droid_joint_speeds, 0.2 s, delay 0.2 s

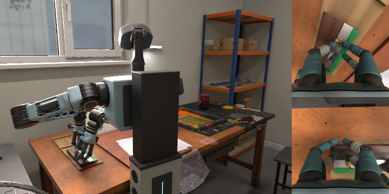R joints 73 -19 -107 93 -118 53 -68, 185 263 54, -7 47 -88, 99 14 0, 9, tips 19 -13 131, 19 13 131, -19 13 131, -19 -13 131. L joints 44 69 -70 135 -117 85 8, 318 224 48, 0 0 -100, 56 -83 0, 11, tips 19 13 131, 19 -14 131, -19 -13 131, -19 13 131. Torso joints 683. Base. Camera -829 476 574, 84 -50 -21, -51 -86 0

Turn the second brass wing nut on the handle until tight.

[0.00, 0.00, 0.00, 0.00, 0.00, 0.00, 0.00, 0.92, 0.000, 0.000, 0.000, 0.000, 0.000, 0.000, 0.000, 0.000, 0.000, 0.000, 0.000, 0.000, 0.08, 0.13, -0.07, -0.03, 0.06, -0.11, -2.27, 0.91, 0.000, 0.000, 0.000, 0.000, 0.000, 0.000, 0.000, 0.000, 0.000, 0.000, 0.000, 0.000, 0.000, 0.000, 0.000, 0.00]
